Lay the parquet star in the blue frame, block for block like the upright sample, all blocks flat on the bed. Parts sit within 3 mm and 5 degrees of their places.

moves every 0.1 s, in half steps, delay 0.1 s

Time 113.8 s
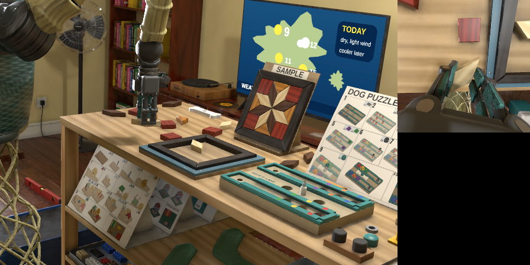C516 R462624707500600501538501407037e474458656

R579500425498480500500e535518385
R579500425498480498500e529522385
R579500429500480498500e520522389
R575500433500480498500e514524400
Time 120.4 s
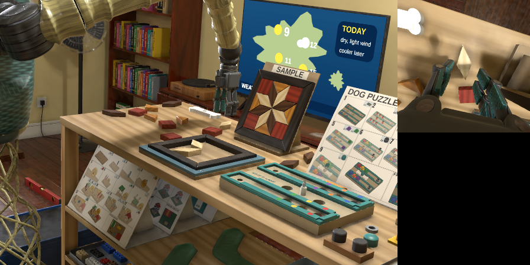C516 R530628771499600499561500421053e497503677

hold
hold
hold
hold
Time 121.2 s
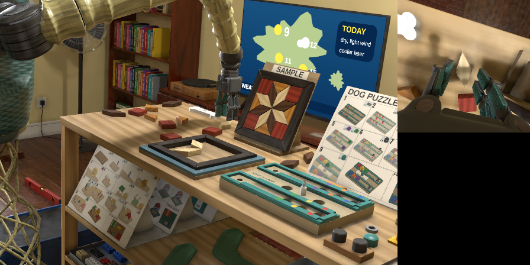C516 R531633772500600500561500421053e497507680

R500528500
R498518500
R498508500
hold
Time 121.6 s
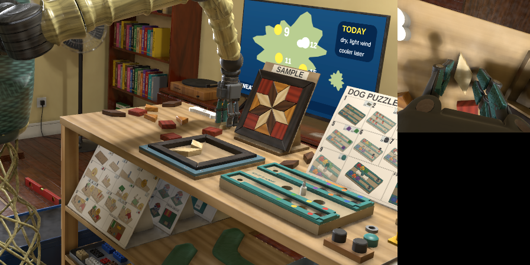C516 R531639772500600500560500420053e497510681

hold
R500500500500500500460
R500500500500500500460e502502498
R498500500500500500460e504504498
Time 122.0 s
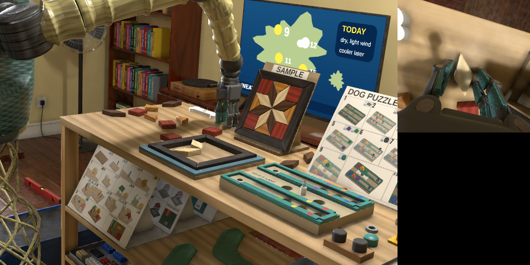C516 R532640772500600501560500420051e497510681

R498500500500500500462e502502498
R498498500
R500486500
R500470500
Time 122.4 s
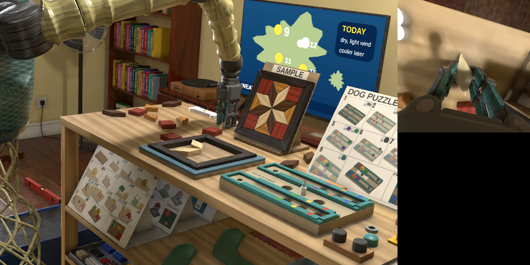C516 R531640772500600501560501420037e498510681

R496444496500502500500
R493424486498504500500e493450472
R482432455498510500500e498442450
R473458425500518500500e499438434
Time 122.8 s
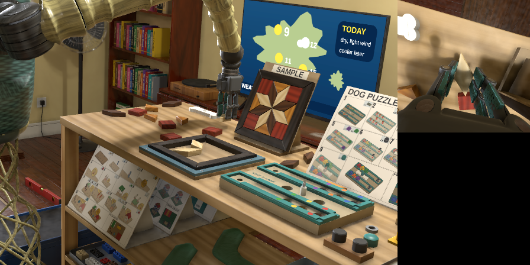C516 R531629771500600500559500419037e497503677

R470482405500524500500e499442428
R470494397498524502500
R472500393498526502500
R474500393500526502500
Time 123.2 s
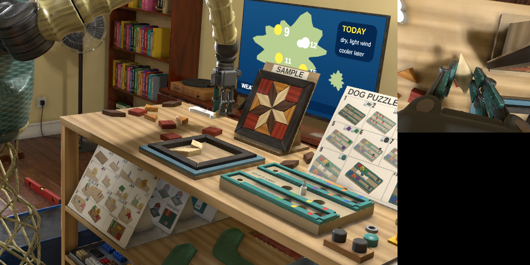C516 R525623752501600501546500411037e496490662

R476500391500526502500e493460428
R480500391498526502500e493464428
R486500391498526500500e491466432
R490500392498526500500e487468431
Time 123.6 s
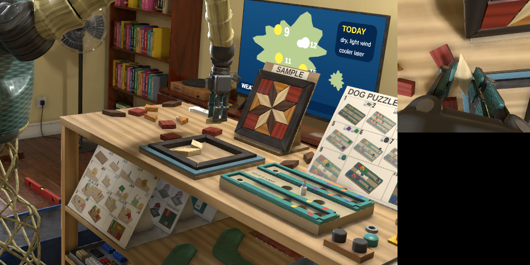C516 R520623729500600501528501404037e494481646

R492500392498526500500e487472431
R494500390498526502500
R500500390498524502500
R504502392498524500500
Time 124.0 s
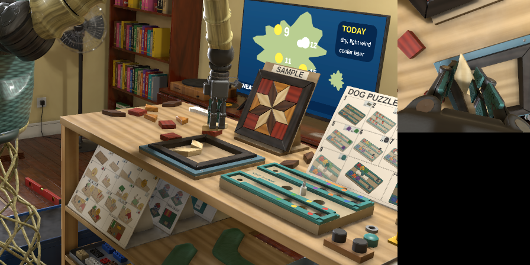C516 R519623705500600501509501400037e492474631

R506510406498522500500e488486447
R505520426498518500500e498500462
R504526456498510500500
R503526484
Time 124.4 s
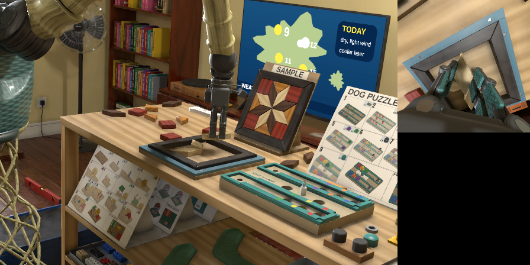C516 R520626685500600501493501400037e490472618

R500516498
hold
R498498500
hold
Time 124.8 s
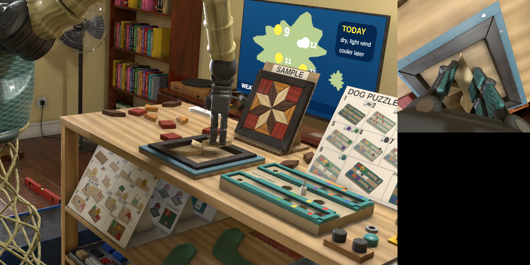C516 R520629683500600500492500400037e490473620

R500502500
R500508500500502500500
R500512500
R500514500
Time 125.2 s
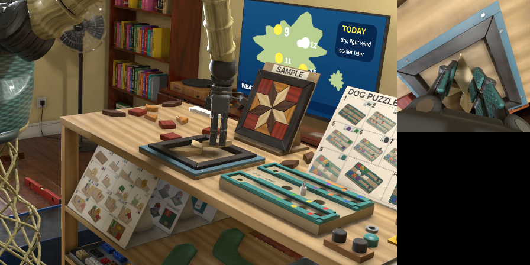C516 R520630683500600500491500400037e491473620

R500514500
R498516500
R498516500
R498514500
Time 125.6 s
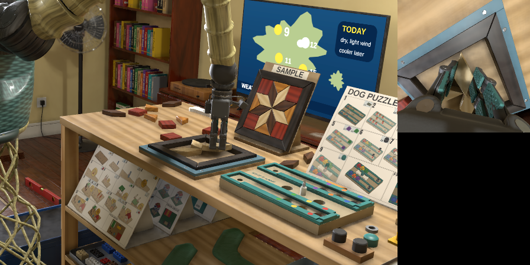C516 R520634683500600500491500400037e492475622

R500512502
hold
hold
hold
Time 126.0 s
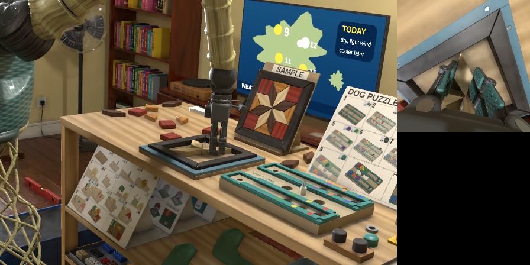C516 R520636683500600500491500400037e493476625

R498500500500500500511
Re502502494
hold
hold
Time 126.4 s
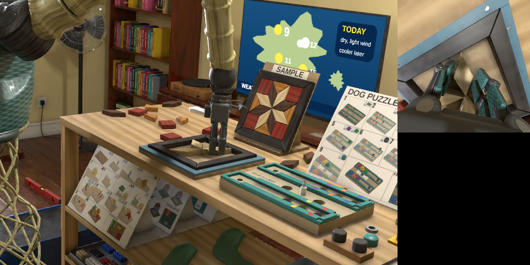C516 R520636683500600500491500400048e493477624

R498496500
R498484502
R494472508500500500521
R481462531500496500500e484478503
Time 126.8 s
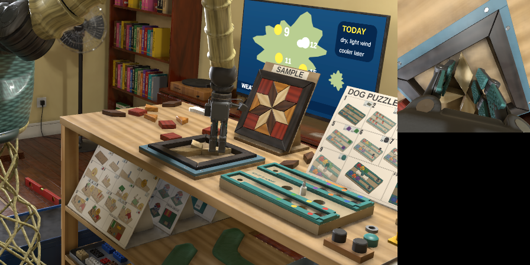C516 R520634683500600500491500400048e493476623

R466458559500490500500e483476525
R455468582500486500500e486480553
R448484596500486500500e491488572
R444496600500486500500e495498582
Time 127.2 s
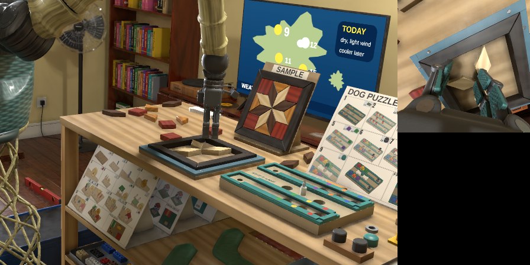C516 R513627697500600500498500400067e489471629

R444498598500484500500e493500582
R444498600500484500500e491504582
R444500600500484500500e489506580
R444500602502484500500e489508578
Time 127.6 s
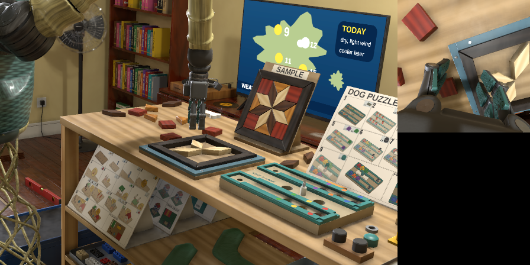C516 R502627715500600499508499400069e487470648

R444500600502484500500e487510576
R444498598502484500500
R444498598502486502500
R446500596500486502500e485518571
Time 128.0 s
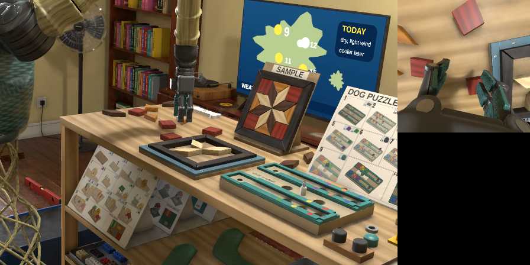C516 R488627739501600500522500402069e484472665

R450504592500486500500e485520567
R455508580502488500500e486520559
R463512565502490500500e488520550
R476516543502492500500
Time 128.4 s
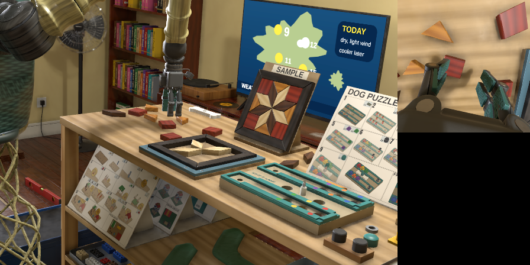C516 R479628756500600499530499405069e480476681

R487520522
R496514508
hold
hold
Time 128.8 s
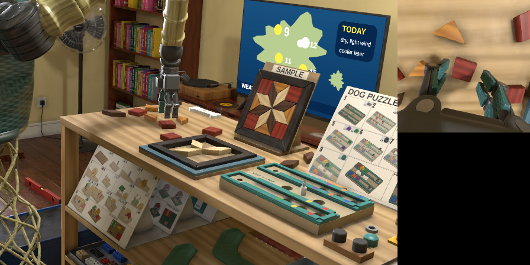C516 R475631762500600500533500406069e478480687

hold
R500508500
R500518500
R498526500500502500500
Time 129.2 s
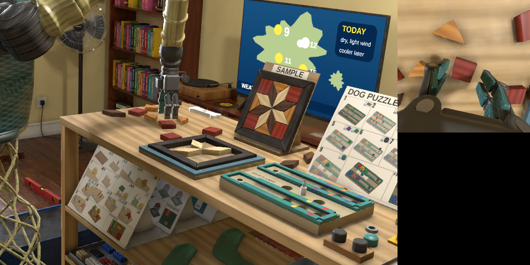C516 R475633762500600500533500406069e479480687

R498530500
R500526500
R500520500
R498510500
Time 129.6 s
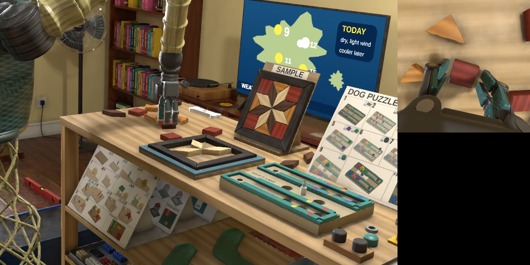C516 R475638762500600500532500405069e479483691

R498504500
hold
R500500500500500500460
R500500500500500500460
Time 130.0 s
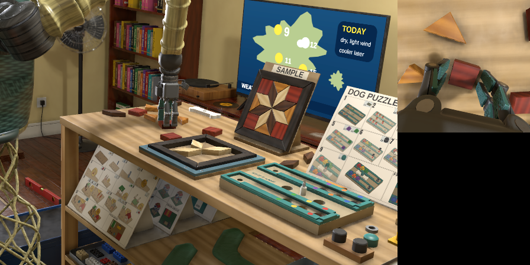C516 R475639762500600500532500405069e478484692

R500500500500500500460
R500498500500500500460
R500496500500500500490
R498486500500500500490e504494488
